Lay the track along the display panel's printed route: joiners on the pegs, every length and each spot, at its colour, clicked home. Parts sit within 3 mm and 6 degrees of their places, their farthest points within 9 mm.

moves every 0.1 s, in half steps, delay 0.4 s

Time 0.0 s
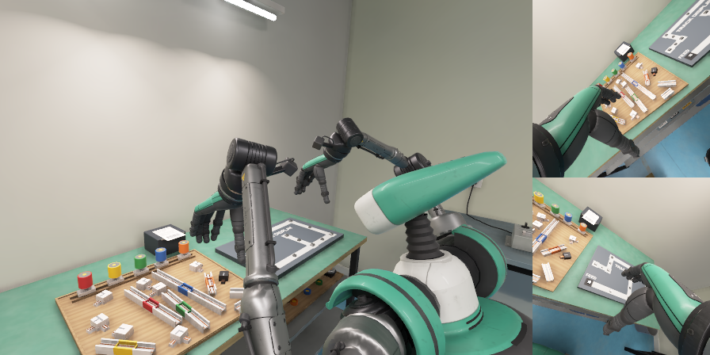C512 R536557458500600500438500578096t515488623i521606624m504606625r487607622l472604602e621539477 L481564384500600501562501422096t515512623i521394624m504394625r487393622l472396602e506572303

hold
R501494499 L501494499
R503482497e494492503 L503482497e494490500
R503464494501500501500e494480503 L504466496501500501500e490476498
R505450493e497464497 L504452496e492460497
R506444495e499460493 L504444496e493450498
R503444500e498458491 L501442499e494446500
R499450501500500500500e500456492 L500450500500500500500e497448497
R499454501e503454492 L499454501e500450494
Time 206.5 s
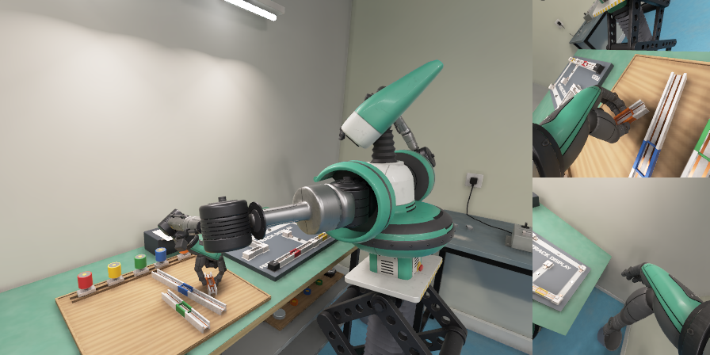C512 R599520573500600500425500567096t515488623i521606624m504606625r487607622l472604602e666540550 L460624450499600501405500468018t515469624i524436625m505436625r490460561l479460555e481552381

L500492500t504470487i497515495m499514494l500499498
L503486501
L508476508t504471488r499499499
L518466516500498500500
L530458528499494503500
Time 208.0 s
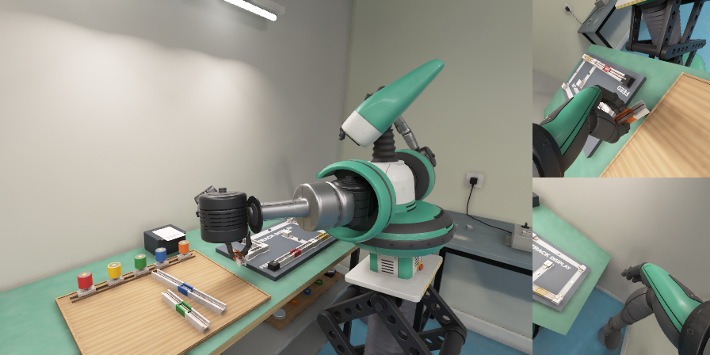C512 R599520573500600500425500567096t515488623i521606624m504606625r487607622l472604602e667540550 L481611472495600499411495455018t515469624i524436625m507436625r490457556l478458551e479548384

L575502578500486504500e490490576
L576500580500486504500e494488586
L576500580501486506500e498486590
L576500580501486506500e505484596
L574498579501486506500e513484599
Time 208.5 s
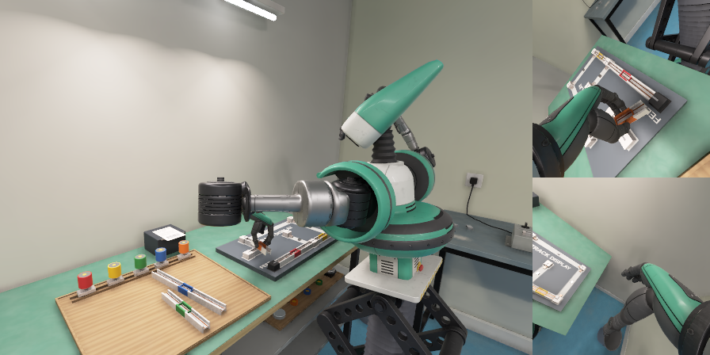C512 R599520573500600500425500567096t515488623i521606624m504606625r487607622l472604602e666540550 L501611492491600498417491445018t515469624i524436625m507436625r490457556l478458551e475546399

L574498579500486504500e521480598
L575500578500486504500e528482599
L575498578500486504500e534486599
L569502573500488504500e540488592
L559500566502490504500e541490578
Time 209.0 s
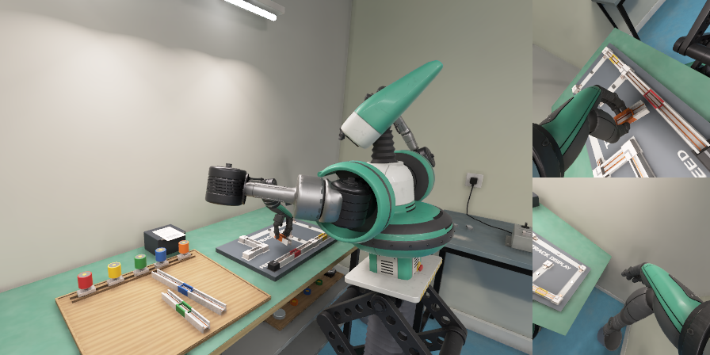C512 R599520573500600500425500567096t515488623i521606624m504606625r487607622l472604602e666540550 L520611512487599495425487436018t515469624i524436625m507436625r490457556l478458551e476542422

L546500552502492504500
L536508537501492502500
L522508525501494502500
L512510512
L504508505
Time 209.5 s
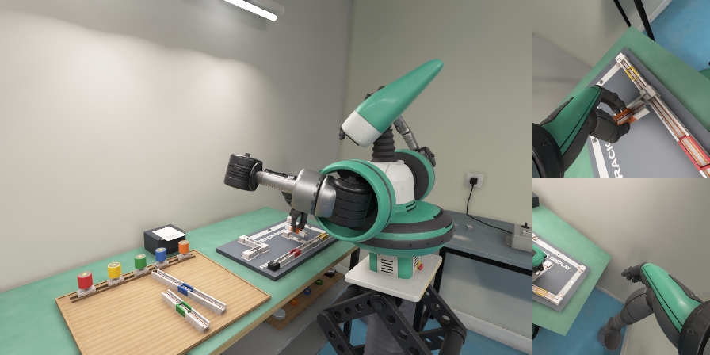C512 R599520573500600500425500567096t515488623i521606624m504606625r487607622l472604602e667540550 L538611530484598492432484429018t515469624i524436625m507436625r490457556l478458551e485538446

L500504500
hold
L499500498
hold
L500500500
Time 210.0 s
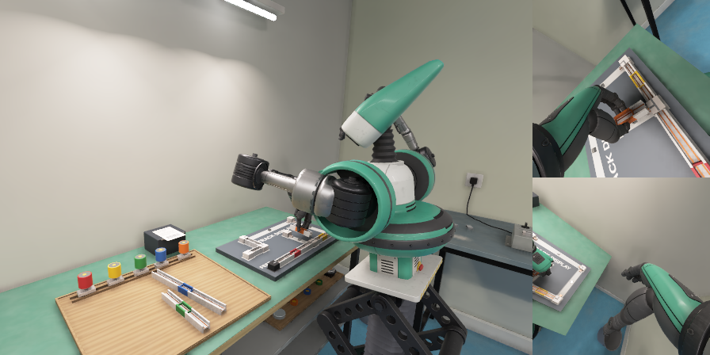C512 R599520573500600500425500567096t515488623i521606624m504606625r487607622l472604602e667540550 L542614534484598492435483426018t515469624i524436625m507436625r490457556l478458551e489539453

hold
L500500500
L499510498502498504500
L499518498505498507500
L503516497505498507500
L505508496504500505500
L505504496501500502500
L501504497497500497500
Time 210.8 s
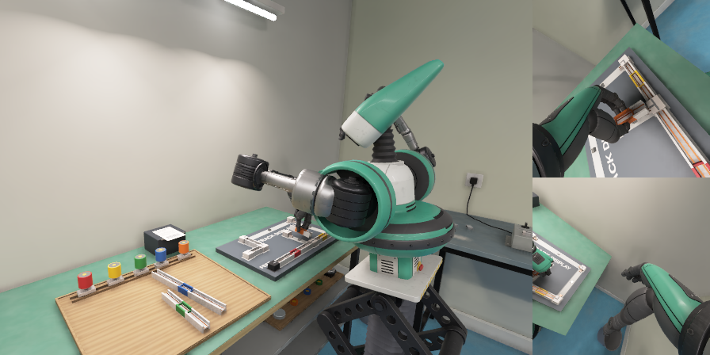C512 R599520573500600500425500567096t515488623i521606624m504606625r487607622l472604602e667540550 L542615534483598492435483426018t515469624i524436625m507436625r490457556l478458551e489539453

L499508498492500491500
L498510501487500486500
L496514502487500486500
L496516500493500490500
L493512494500500491500
